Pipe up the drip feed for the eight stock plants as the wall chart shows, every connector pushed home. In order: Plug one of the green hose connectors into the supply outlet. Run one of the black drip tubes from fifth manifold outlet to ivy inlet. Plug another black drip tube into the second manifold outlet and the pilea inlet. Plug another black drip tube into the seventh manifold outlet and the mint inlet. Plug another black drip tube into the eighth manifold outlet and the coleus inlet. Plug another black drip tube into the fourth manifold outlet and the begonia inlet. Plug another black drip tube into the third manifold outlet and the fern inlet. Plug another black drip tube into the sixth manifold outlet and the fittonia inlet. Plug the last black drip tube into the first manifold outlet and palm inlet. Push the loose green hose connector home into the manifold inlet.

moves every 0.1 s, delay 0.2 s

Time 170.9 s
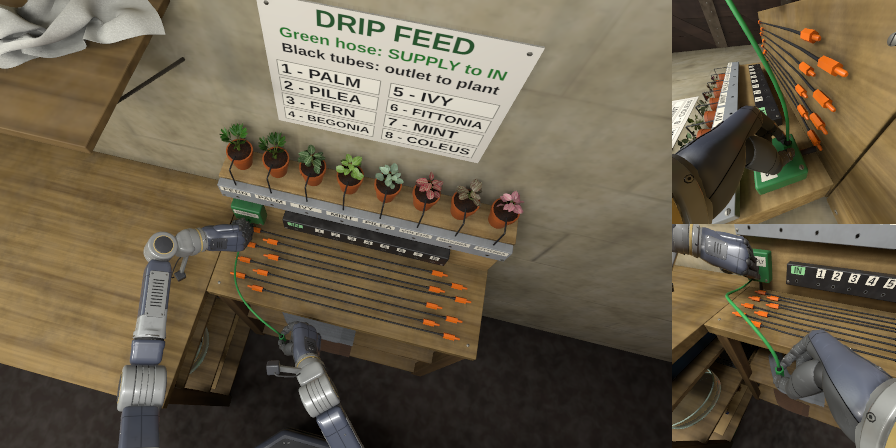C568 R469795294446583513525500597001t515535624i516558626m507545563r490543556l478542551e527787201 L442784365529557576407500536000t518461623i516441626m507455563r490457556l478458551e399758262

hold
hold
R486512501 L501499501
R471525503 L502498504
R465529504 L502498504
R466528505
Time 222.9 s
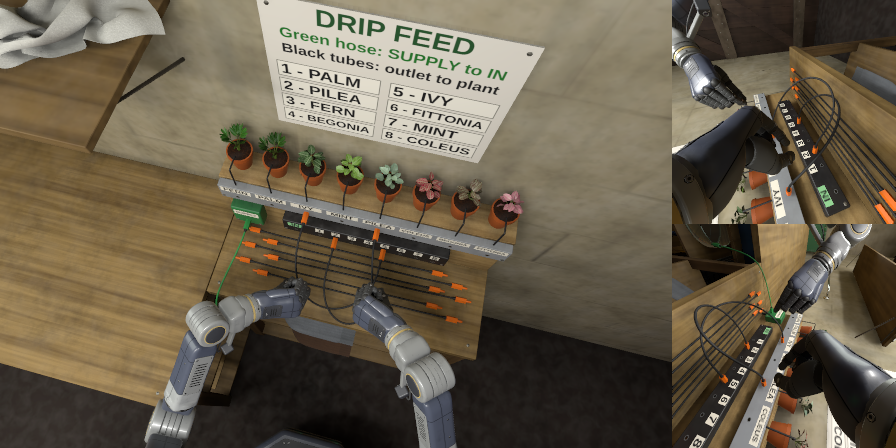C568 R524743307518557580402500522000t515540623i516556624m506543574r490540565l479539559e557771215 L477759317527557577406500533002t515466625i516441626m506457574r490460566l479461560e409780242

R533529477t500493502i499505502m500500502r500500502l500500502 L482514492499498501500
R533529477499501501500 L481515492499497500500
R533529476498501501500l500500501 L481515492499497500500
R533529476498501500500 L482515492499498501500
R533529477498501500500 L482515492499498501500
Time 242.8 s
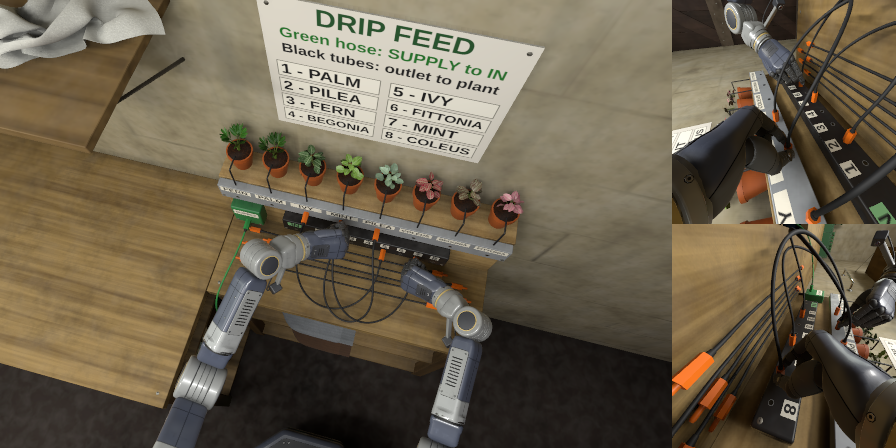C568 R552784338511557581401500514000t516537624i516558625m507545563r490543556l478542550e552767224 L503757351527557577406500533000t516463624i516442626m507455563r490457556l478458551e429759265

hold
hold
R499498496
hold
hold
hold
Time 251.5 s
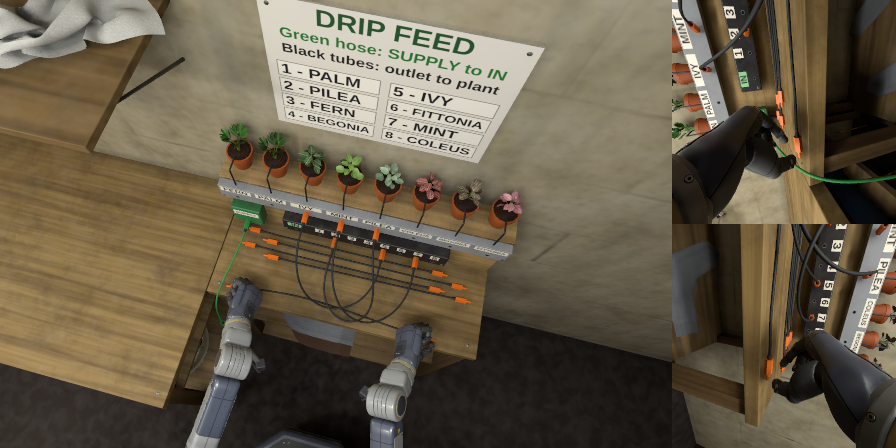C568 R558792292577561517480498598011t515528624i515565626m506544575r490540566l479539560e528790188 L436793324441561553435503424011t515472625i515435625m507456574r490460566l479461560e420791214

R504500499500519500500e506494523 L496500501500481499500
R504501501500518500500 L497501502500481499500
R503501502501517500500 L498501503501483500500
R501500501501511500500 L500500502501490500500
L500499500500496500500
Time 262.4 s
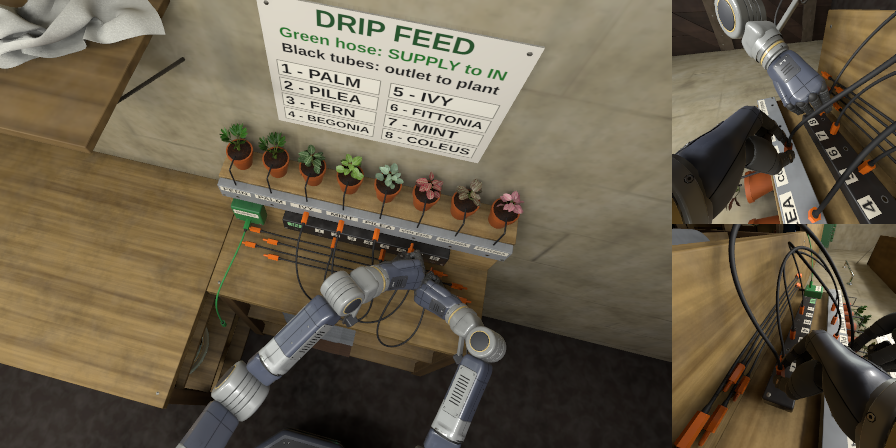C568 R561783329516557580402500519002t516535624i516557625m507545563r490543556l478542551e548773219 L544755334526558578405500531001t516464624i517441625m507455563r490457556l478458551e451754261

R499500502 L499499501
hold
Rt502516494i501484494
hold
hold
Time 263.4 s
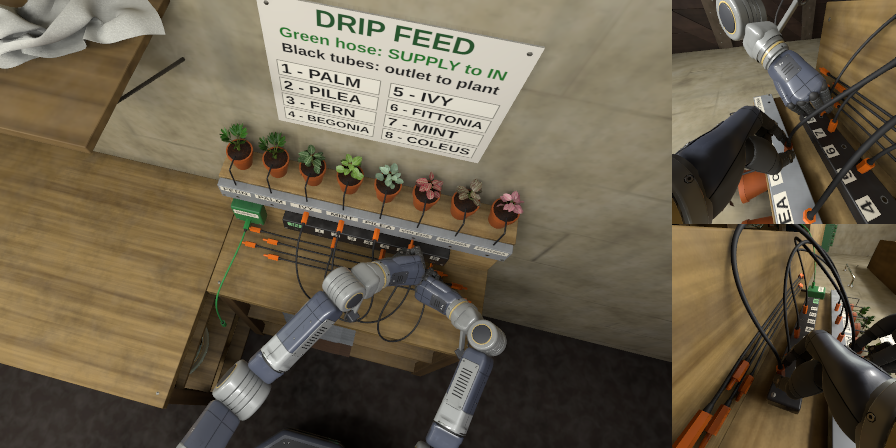C568 R561785332514557581402500517001t515536624i516558625m507545563r490543556l478542551e549771221 L545757336526558578405500531001t516464624i517441625m507455563r490457556l478458551e452753261

hold
L499499499
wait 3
R500499499 L499500500
R501499500500499500500
R501499501 L500500501
R500498502 L500499502
R499499502 L500499502
R499499502 L499499502
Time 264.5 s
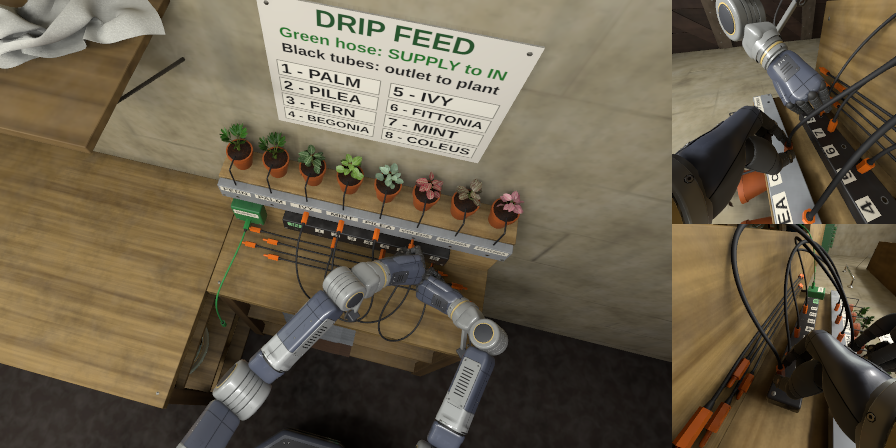C568 R562785332514557581401500517001t515536624i516558625m507545563r490543556l478542551e550770222 L545757337525558578405500531001t516464624i517441625m507455563r490457556l478458551e452752261

R500498502 L499498502
R500497503 L499498503
R500498503 L499498503
R501498503 L499498503
R501498503 L499499504
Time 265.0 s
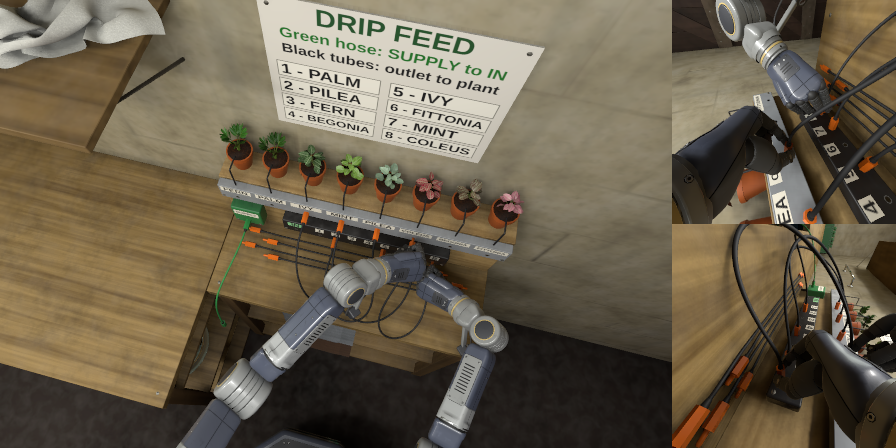C568 R562785334513558581401500516001t515536624i516558625m507545563r490543556l478542551e550768223 L545757339526558578405500531001t517464624i517441625m507455563r490457556l478458551e453751262

R501498504 L498500505
hold
hold
hold
hold
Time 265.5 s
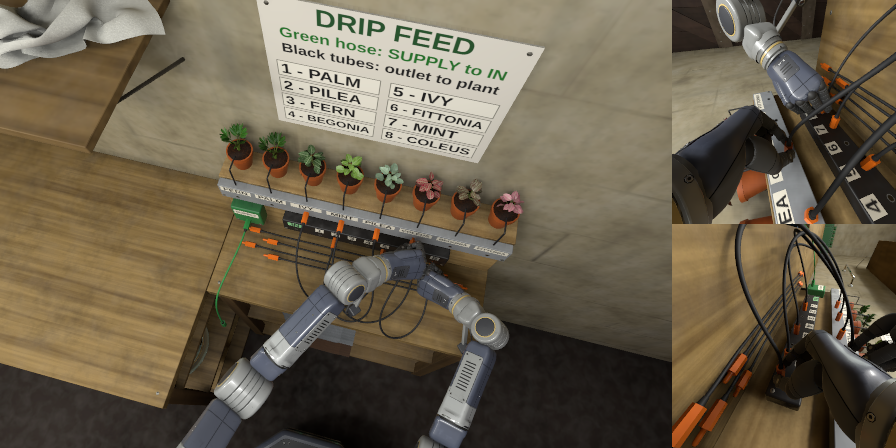C568 R562785335513558581401500516001t516536624i516558625m507545563r490543556l478542551e550767224 L545757340526558577405500531000t517463624i517441625m507455563r490457556l478458551e454749262

hold
hold
hold
R500499500t501510497i502490497
R499499499t500502500i500498500 Lt501485495i502516494
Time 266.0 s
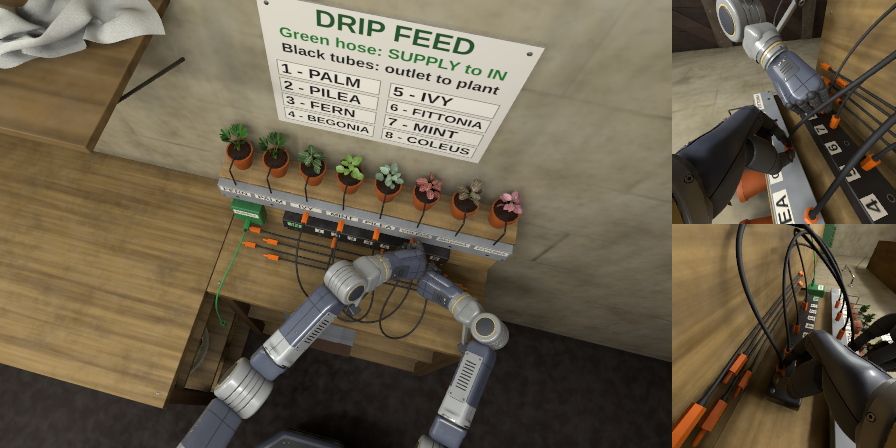C568 R562785335513558581401500516001t516536624i516558625m507545563r490543556l478542551e550767224 L545757340526558578405500531000t517463624i517441625m507455563r490457556l478458551e454749262

Rt500499500i500501500
Rt500498500i499502500
Rt500497499i499503499
Rt500495500i499505500m500500502r500499501l500499501
Rr500497503
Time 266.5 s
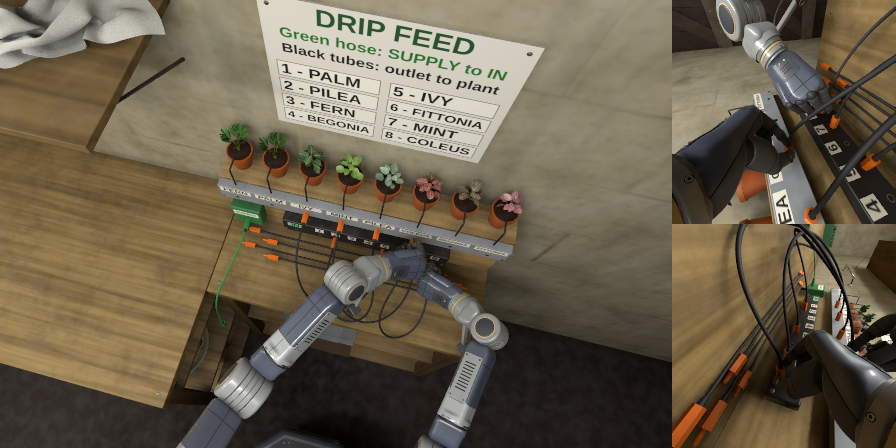C568 R562785335514557581401500517004t516534624i516560626m507545563r490543556l478542551e550767224 L545757340526558577405500531001t517464624i517441625m507455563r490457556l478458551e454749262

Ri500503500m500499507r500498506l501498505
Rm500499504l501499504
Rt499499500m500499507r500500503
R499499499500501500500m500500505r500500502l500500502
R497499497500505500500m500500505r500500502
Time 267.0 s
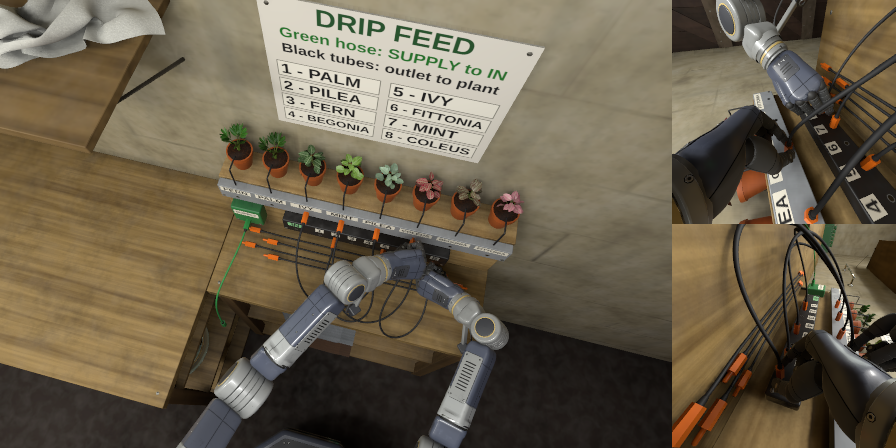C568 R562785335514557581401500517011t516529624i515565625m507544568r490540562l479540555e550767224 L545757340526558577405500531001t517464624i517441625m507455563r490457556l478458551e454749262

R496500496501508500500r500500502l500500502
R497500497501506500500r500500502
Rr500500502l500500502
R499499500500500500500
Rt500501500i500498500r500500501l501499502
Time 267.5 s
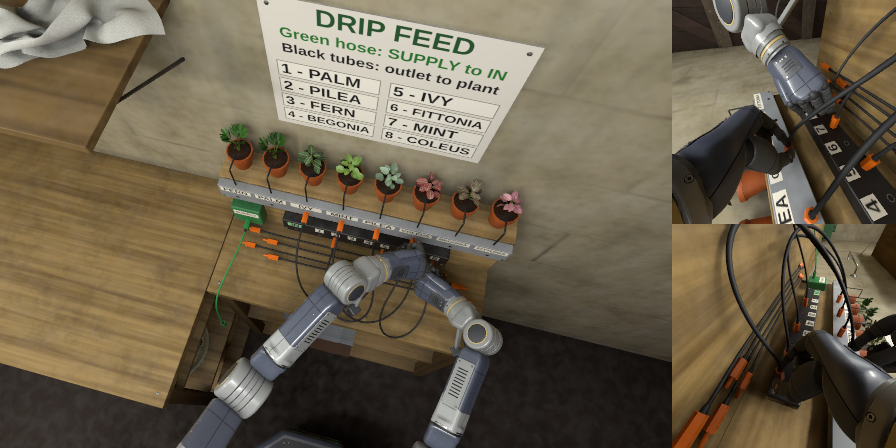C568 R562785334520557580403500525011t515528624i515565625m507543574r490540564l478540558e548771221 L545757340526558578405500531001t517464624i517441625m507455563r490457556l478458551e454749262

Rt500505500i500495500
hold
Rt500504500i500495500
Rt500504500i501495500
Rt500504500i501495500
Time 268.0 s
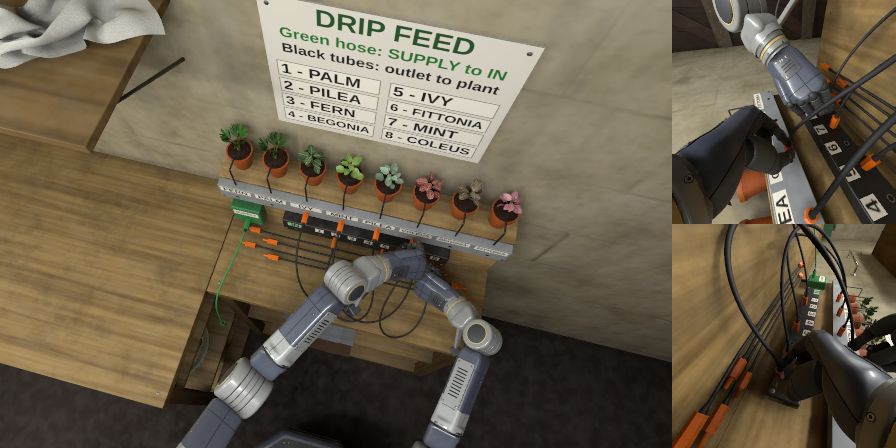C568 R562785334520557580403499525006t515532624i515562626m507543574r490540566l479539560e548771221 L545757340526558578405500531001t517464624i517441625m507455563r490457556l478458551e454749262

Rt500501499i500498499
Rt501507498i501492497m500500499r500500499l500501499
Rt501514495i502486494m500500497r500500497l501500497
Rt502517494i503483493l501500497
Ri503484494m500500497r500500497l501500497
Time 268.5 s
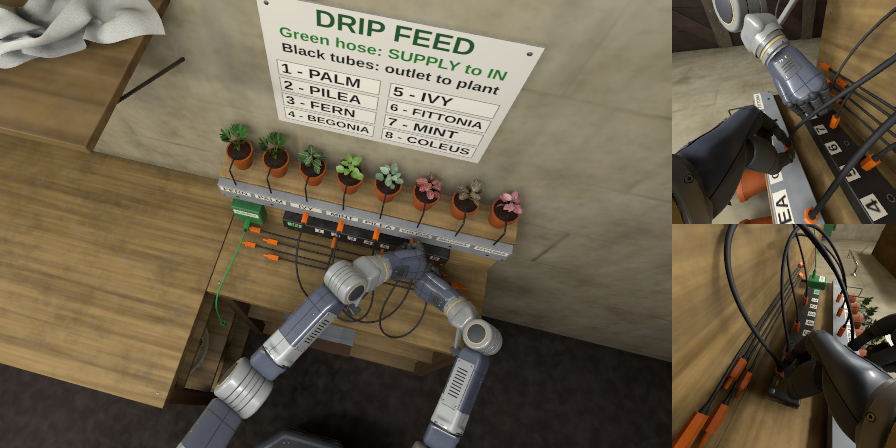C568 R562785334520557580403499525002t515534624i516558625m507544574r490540566l479539559e548771221 L545757340526558577405500531001t517464624i517441625m507455563r490457556l478458551e454749262

Rm500500497r500500497l501500497
Rm500500497r500500497
Rm500500497r500500497l500500498
hold
Rm500500497r500501497l500500498
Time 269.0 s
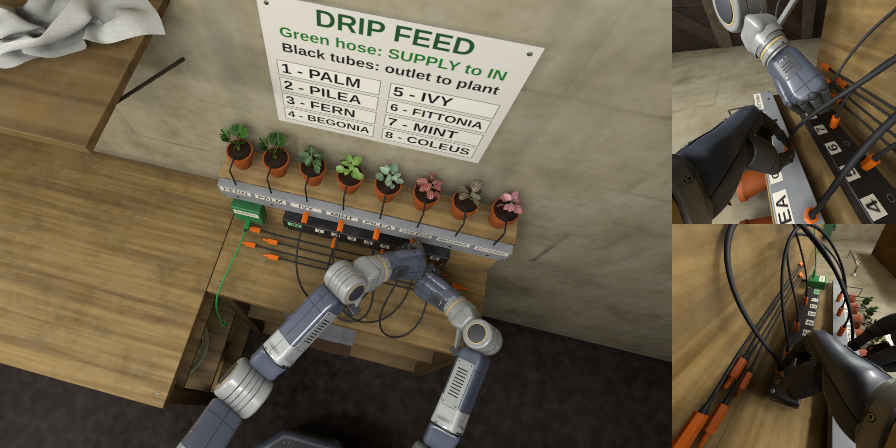C568 R562785334520557580403499525001t515535624i516558625m507544568r490540560l479539555e548771221 L545757340526558577405500531001t517464624i517441625m507455563r490457556l478458551e454749262

hold
Rm500500497l500501498
R498499499
R498499498499500500500m500501498r500501499l500501499
R498499499
hold
Rr499501499l500501499
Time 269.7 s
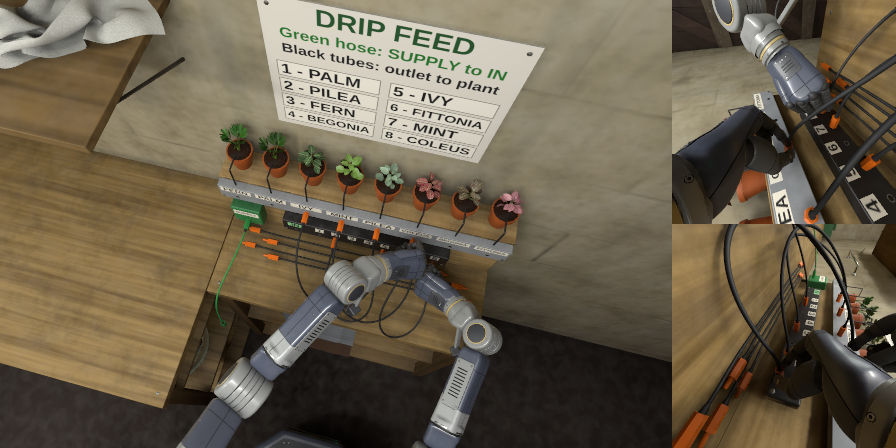C568 R562785334520557579403500525001t515535624i517558625m507544564r490541557l479540552e548771221 L545757340526558577405500531001t517464624i517441625m507455563r490457556l478458551e454750262

R499499500
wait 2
R499498499t503519493i503480492r500501500 L498499502t501480493i502520492
R499498500t505531485i506469483l500500501 L499498502t503469485i505531484m500500501r500501501l501501500
R500498501t506537480i507463478 L499498503t505463480i508536479r500500501
R501498503t506538479i507463477 L498499505t505462479i508536478
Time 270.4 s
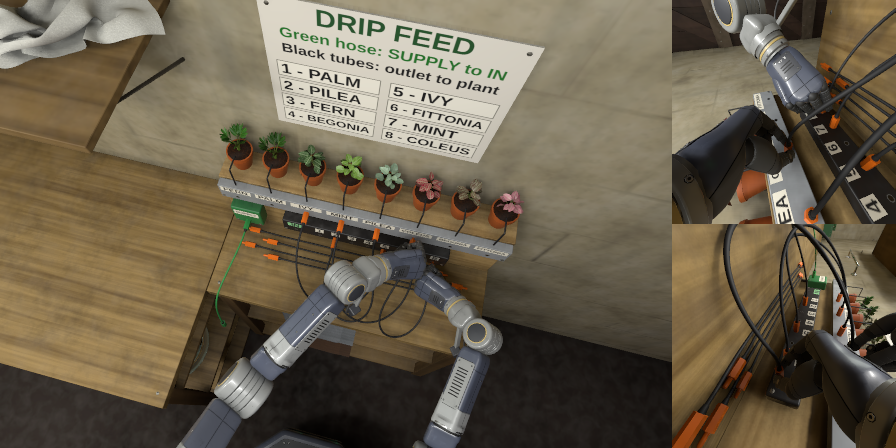C568 R562784334520558579403500525001t515535624i517557625m507545563r490543556l478541551e548771222 L546757340526558577405500531000t516463624i516442625m507455563r490457556l478458551e454749262

R502499504t506537480l501500500 L497499507r500500499
R502499505 L497499509i508537478m500500499r500500499l500499500
R502499507 L498500510t504464480
R503499507 L498500510
R504499508 L498500511
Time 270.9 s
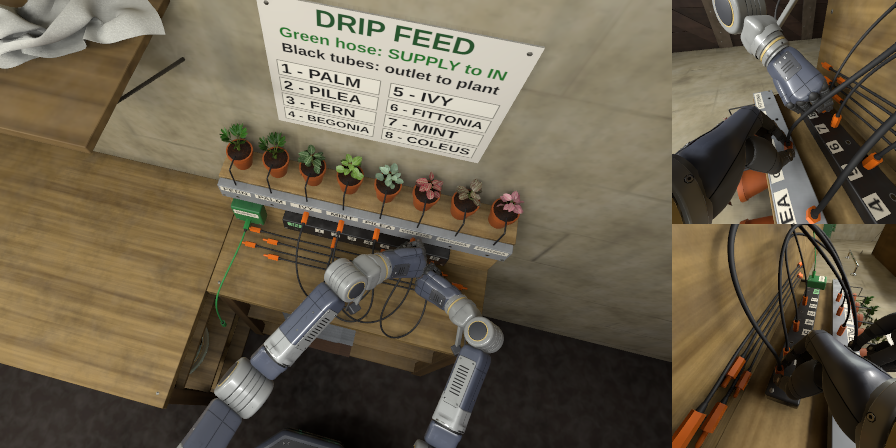C568 R562784334519558579403499524000t516536623i516557625m507545563r490543556l478541551e549770223 L546756340526558577405500532000t518462624i516441625m507455563r490457556l478458551e454748262

R504499508 L498500512
R503499508
Lt502463479
hold
hold
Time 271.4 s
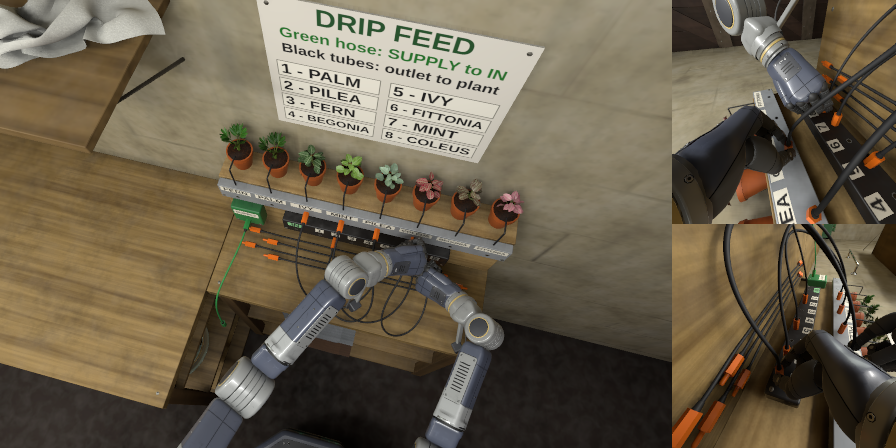C568 R563784336519558579403499524000t517537623i517557625m507545563r490543556l478541551e549768224 L546756342526558577405500532000t518462624i516441625m507455562r490457556l478458551e455746263

hold
hold
R501499503 L498500505
R500499501 L499499501
R499499499 L499499499
R498499497 L498499497
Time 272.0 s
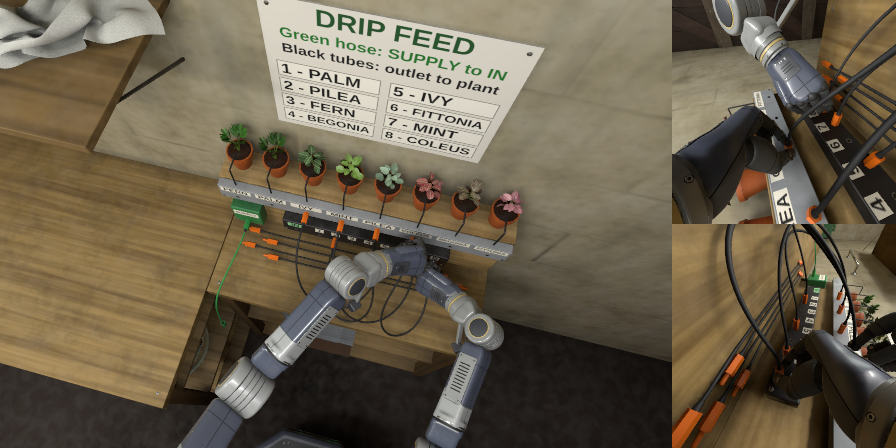C568 R563784336519558579403499524000t517536623i517557625m507545563r490543556l478541551e549768224 L546756342526558577405500532000t518462624i516441625m507455562r490457556l478458551e455746263

R498499497 L498499497
hold
hold
hold
hold
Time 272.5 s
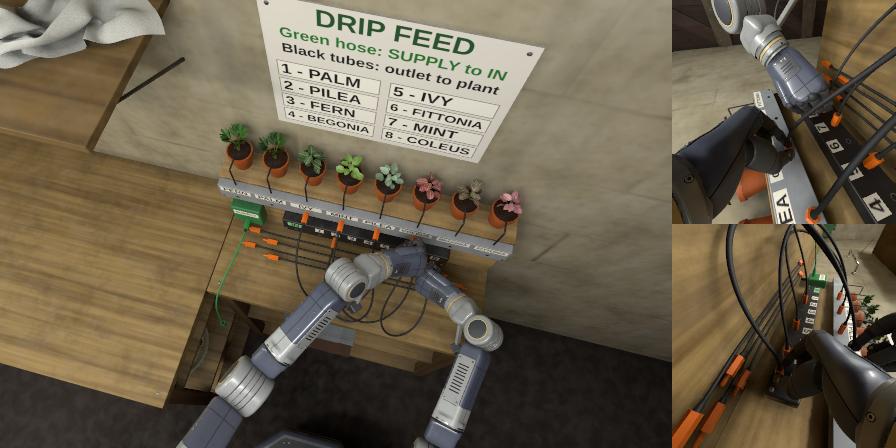C568 R562784335520557579403500525000t516536623i516557625m507545563r490543556l478541551e548770223 L546757341526558578405500531000t517462624i516441625m507455562r490457556l478458551e454748262

L498498496
hold
Lt505463479i508537478
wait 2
R500499501 L499497500
R501499504t503529487i506470484 L500497503t504471486i506529486
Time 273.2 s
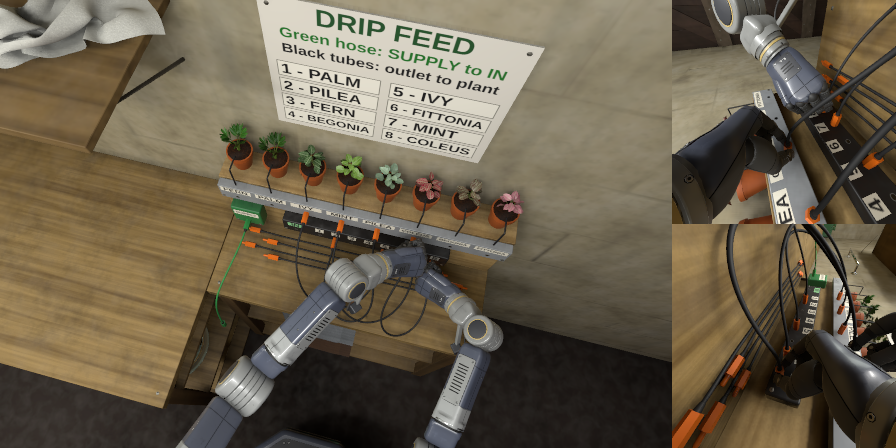C568 R562784335520557579403499525000t516536623i516557625m507545563r490543556l478541551e548770223 L546757341525558578405500531000t516462624i516441625m507455562r490457556l478458551e454749262

Rt501510497i502489496 Lt501489497i502510497
R500499501t500499500i500501500 L499498499t499501500i500499500
R500499500t500498500i500502500 Lt499502500i500498500
R499498499t500497500i499503500 L498498498t499502499i499497499
R498494496t500496500i499503500 L498494495t499503500i499496500
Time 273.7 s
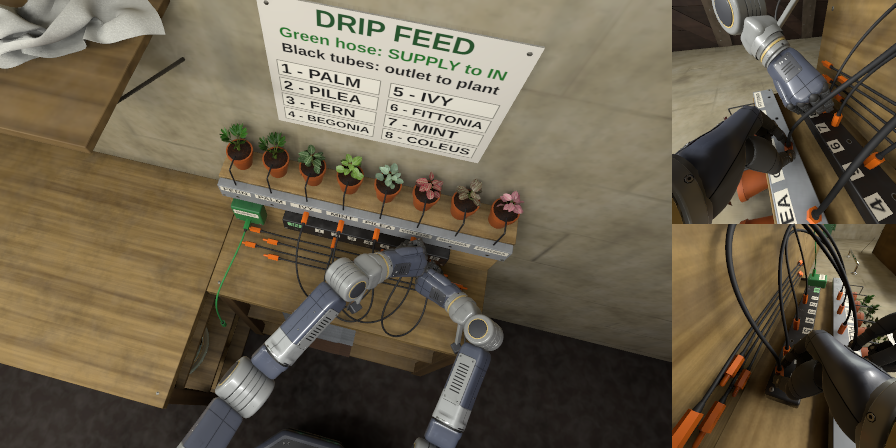C568 R562784336520558579403499525003t516534624i516559625m507545563r490543556l478541551e549769223 L546756341526558578405500531002t517465624i516440625m507455562r490457556l478458551e455748262

R498489493t499495500i499505500m500500502r500499502l500499501 L497490492t499503500
R497486488t499497500i499503500m500499507r500498506l500498505 L495487488t500504500i500499500m500500502r500501501l500501501
R496485483t499504501i500496500m499499511r500498509l501498508 L494487483t499498500i500503500m499502512r500503510l501503509
R496486478t500505501 L492489478i500504500
R497486473t500505500 L491491475
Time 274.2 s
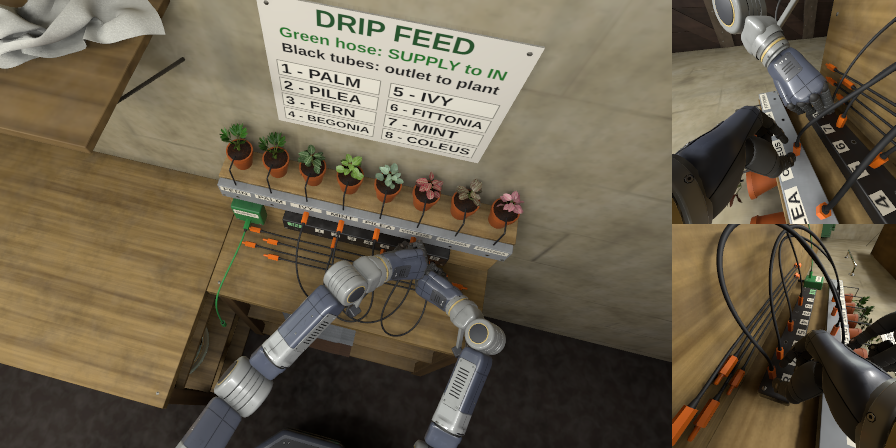C568 R562779331520557579403500525009t515530624i515563626m507543570r490541562l478539556e548772221 L545751336526557578405500531007t516469624i515436625m507456566r490459559l478460553e453750262

R499484470t501507498i501493498m500500501 L489492472m500499502
R501482467t500501500i500499500 L488491470t501489496i502511496m500499498r500499499l500500498
R502478464i500501500 L487489469t500498499i500503499m500499500r500499500l500500499
R503474463 L486487468t501491497i502509497m500500499r500500498l500500498
R504472462 L486486467t501486495i502513495m500500497r500500497l501500497
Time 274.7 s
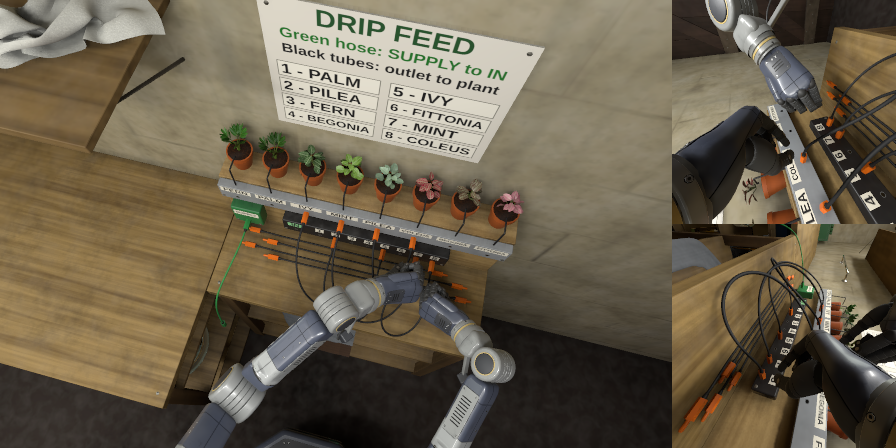C568 R562771316520557579403500525000t515536624i516556625m506544574r490541566l479539559e548777214 L540747323526557578405500531000t516461622i517445623m506456573r490460565l479461559e449757260

R505474463 L484487468t502482492i503517492
R505480470 L479494476t499507503i499494503m500500502r500500502l500500502
R505488478 L473501485499499500500t500505502i499495502m500500503r500500503l500500503
R505497487499500500500 L466510495t499508502i498493502m500500503r500500502l500500502
R505505494 L460516503499499501500i499496501r500500501l500500501
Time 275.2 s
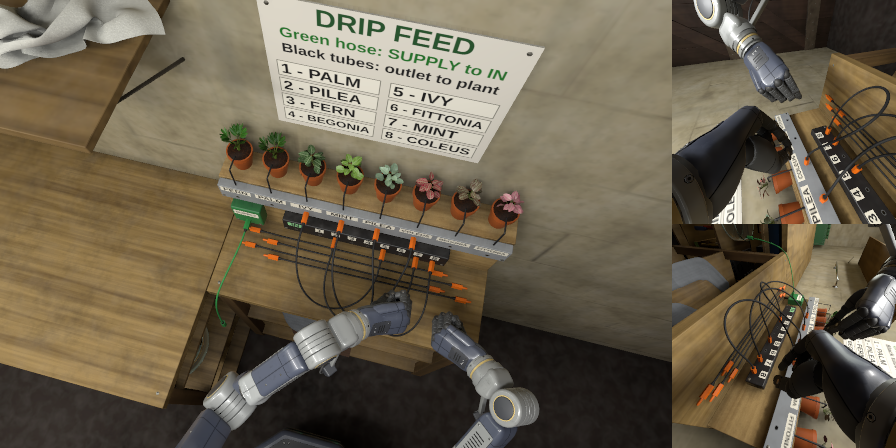C568 R565758296520557580403500525001t515535625i516558625m506544574r490541566l479539559e550779208 L529742307525557578405501531000t515461623i517444625m506456573r490460565l479461558e443765256

R504509498499500501500 L457520507499499501500i499498501m500500501
R504510499 L456521509t500501501i499500500
R505511499499500500500 L456521509499499500500
R505511499 L456521509499498500500
R505511499499500500500 L456522508499498501500
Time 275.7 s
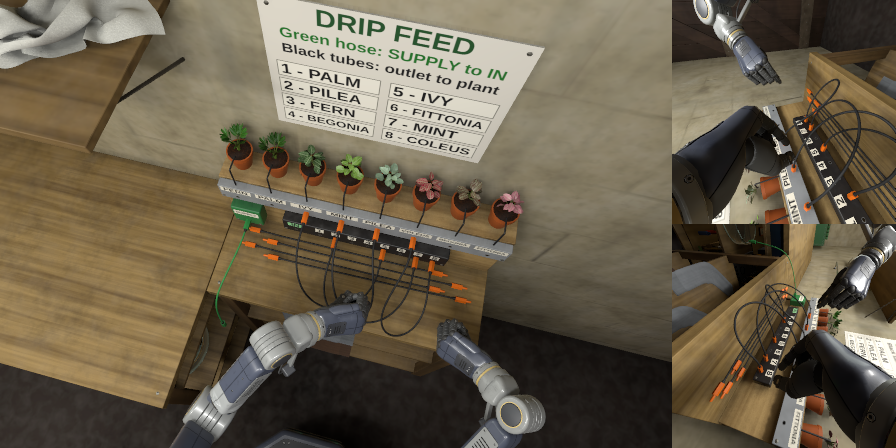C568 R568763295520559579403499525001t515535625i516558625m506544574r490541566l479539559e550780206 L508752309524558578404501529002t515466624i516441626m506456574r490460566l479461559e432774250

R505511499498500500500 L456522509
R504511499 L456521509499499501500
R504511499 L456522509498499501500
R505511498499500500500 L456522508
R505511499 L458522509499499500500
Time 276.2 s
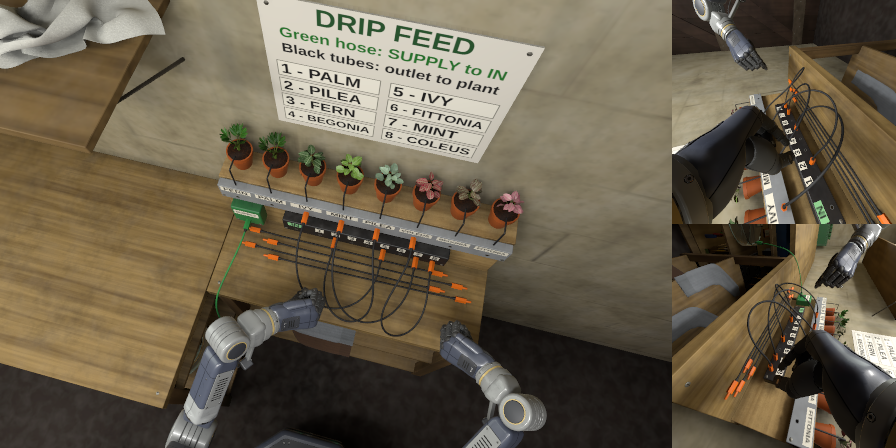C568 R571769295520561577403500525001t515535625i516558625m506544574r490541566l479539559e549780205 L484764314522560577404500527002t515466625i516441625m506456574r490460566l479461559e421783239

R505513504 L465522512499498500500
R506516510 L474523516
R507520518499500500500 L486525522
R508523525 L497526527
R508524528 L504525529
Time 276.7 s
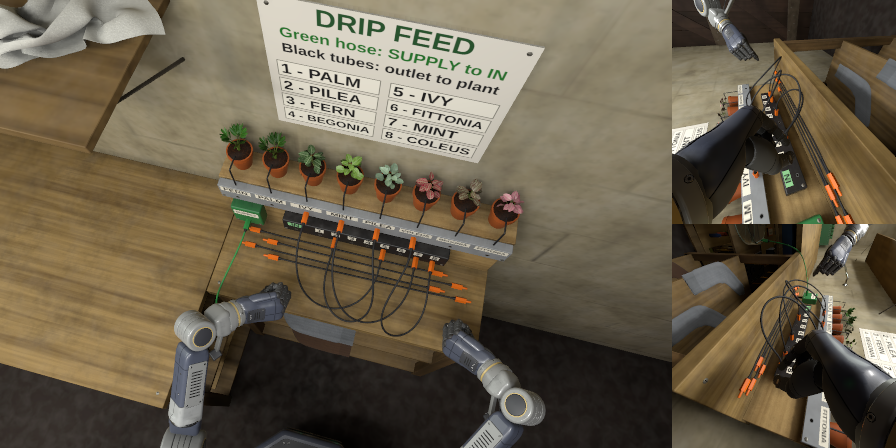C568 R575779299519562576403500525001t515535625i516558625m506544574r490541566l479539559e550780205 L465778323520561576403501525002t515466625i516441625m506456574r490460566l479461559e415786231

R508524528 L507524529
R507521526 L508521526
R505517523 L507518523
R505513519 L505514519
R504511516 L504511516
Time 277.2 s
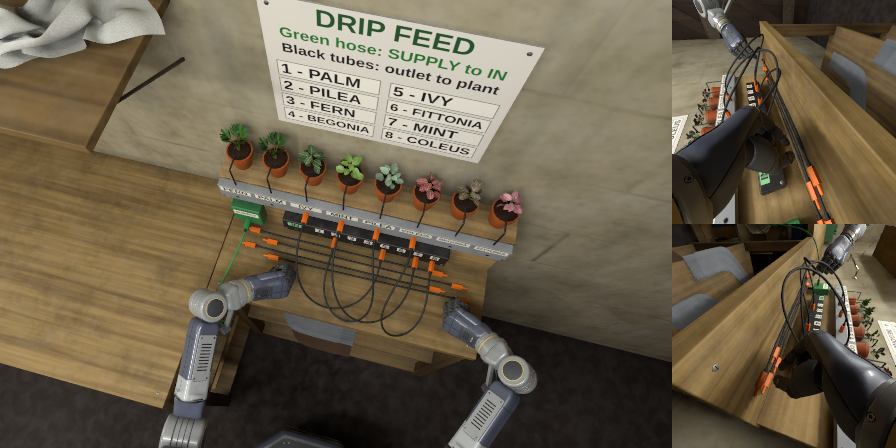C568 R579791314519562576403500525001t515535625i516558625m506544574r490541566l479539559e552776211 L468790337520561576403501525002t515466625i516441625m506456574r490460566l479461559e416783237

R503509512 L503510512500500500500
R502508508 L502509508
R500505504 L501505504
hold
Rt503500500
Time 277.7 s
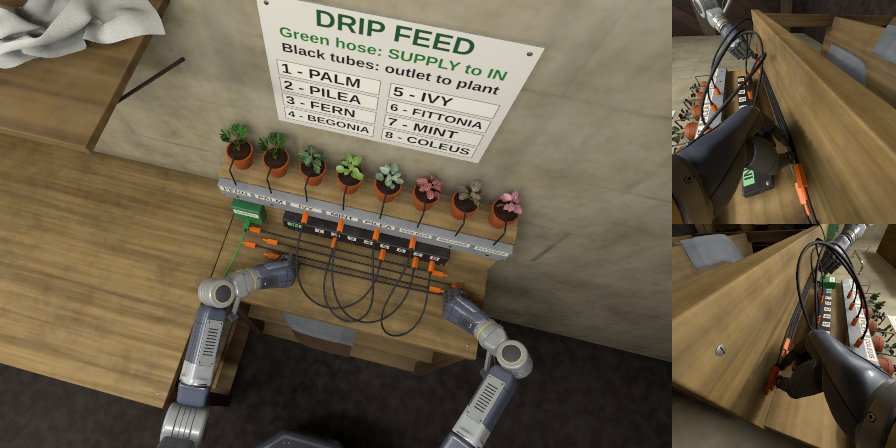C568 R581796321520562576403500525001t513535624i516558625m506544574r490541566l479539559e554772216 L470797345520561576403501525002t514465625i516441625m506456574r490460566l479461559e417780243

hold
Rt504500500
hold
R499501496t505500500 L499500497t502500499
R497501491 L498500493
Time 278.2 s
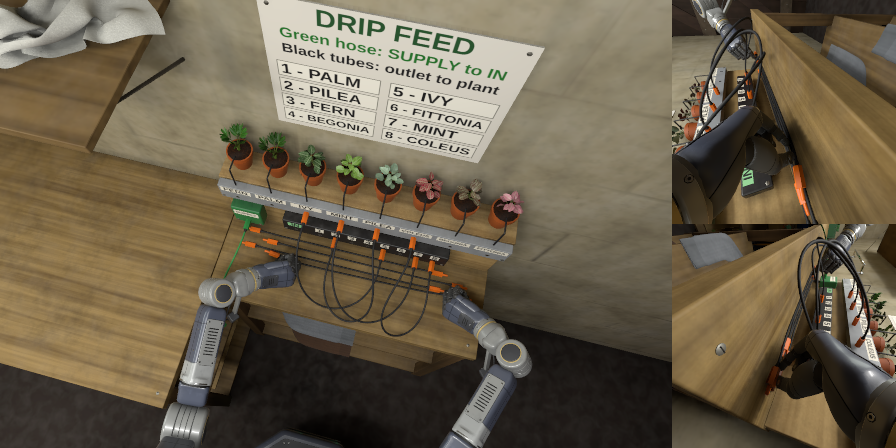C568 R581796321520562576403500525001t513535624i516558625m506544574r490541566l479539559e554771217 L470797345520561576403500525002t514465625i516441625m506456574r490460566l479461559e417780243

R495502485 L497500487
R494502479t506500500 L496500483
R493502475 L495500481t501498499i500503499
R492502472 L494500479t501493498i501508497m500500498r500500498l500500498
R492502471t506500500 L494500478t502488496i502513495m500500497r500500497l501500497
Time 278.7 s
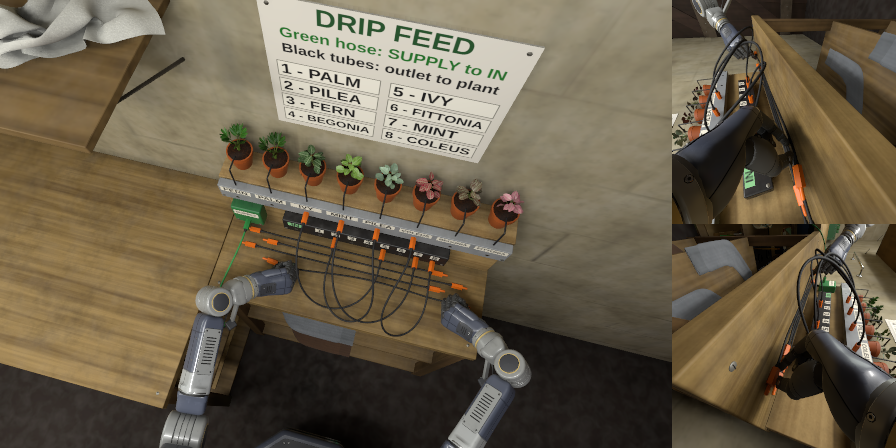C568 R579796315520561576403500525002t513535624i516558625m506544574r490541566l479539559e552775213 L468797339520561576403501525002t515465624i516441625m506456574r490460566l479461559e417783239

R492502470 L494500478t502485496i502514495m500500497r500500497
R492502471t507500500 L494500479t502488496i502510496m500500497r500500497l501499497
R492502473 L494500480t502490496m500500497r500500497
R493502476t503503500i500498500 L495499482t501508503i499492503m500501503r500500502l500500502
R494503480t502507498i501494498m500500497r500500498l500500498 L496499485t501510503r500501503l500501502
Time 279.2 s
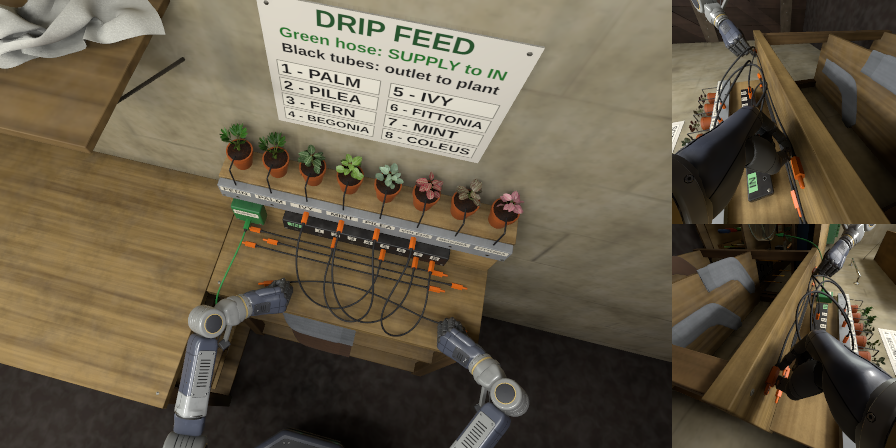C568 R575796299520561576403501525002t515534624i516558625m506544574r490541566l479539559e545784201 L465797327520561576403500525000t514458622i517449623m506456570r490460561l479460555e416788226

R496500486t502510497i502491497r500500497 L497497489500499500500t501510503
R497495491500502501500t503508498i501493498m500500497l501500497 L498493493500498500500t501507502i499498500r500500502l500500502
R498491493500505501500t502504499i500497499m500500497r500500497 L499490494500495500500m500499501l500500502
R497487493500510500500t500494502i498506502m500500502r500500502l500500502 L498488491500490500500t500499500
R497489493500514500500i499506502r500500502 L497489491500486500500t500496499r500499501l500500501
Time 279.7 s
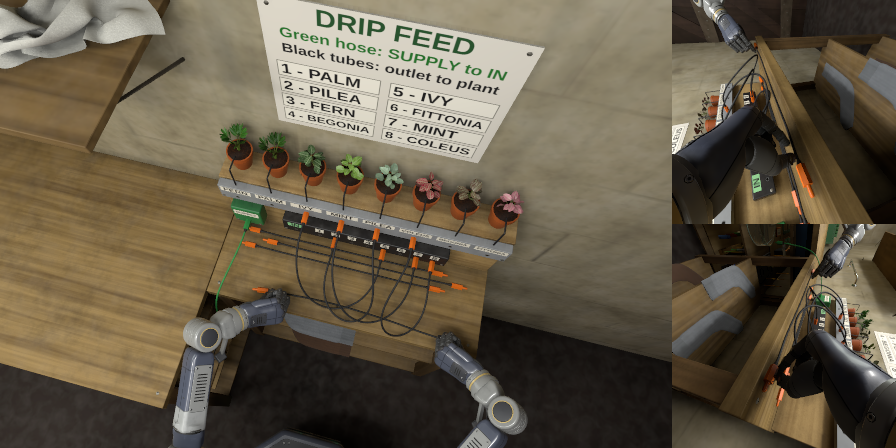C568 R573795293521562576404500527000t515541622i517553624m506544571r490541563l479539557e542786197 L464795321518561577403500523005t515469625i516442625m506457574r490460565l479461558e416789222

R498493494501516500500 L497493493500484499500
R499497497501518500500m500500502r500500502l500500501 L496497497501482499500
R500499499500519500500 L496499499501481500500
R500499500500518500500 L496500501500481500500
R501500499501518500500 L496500501500482500500
